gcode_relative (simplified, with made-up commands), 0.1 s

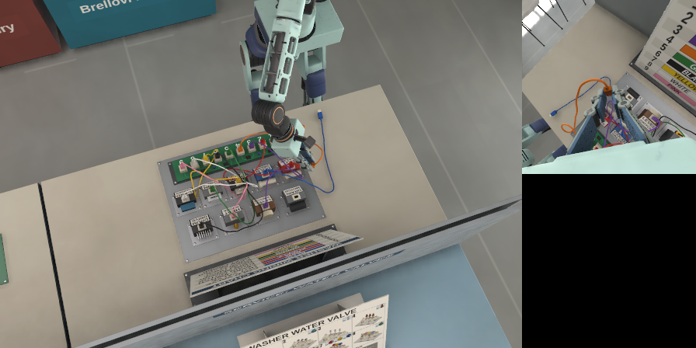R 565 -170 233, 28 41 -87, 82 -57 -1, 15. Base. Camera 1027 -538 1550, -34 15 -93, 34 94 3

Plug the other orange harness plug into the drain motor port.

G91 G1 X3.4 Y-6.6 Z-8.7 A2.3 B-2.4 C-8.6 S0.0
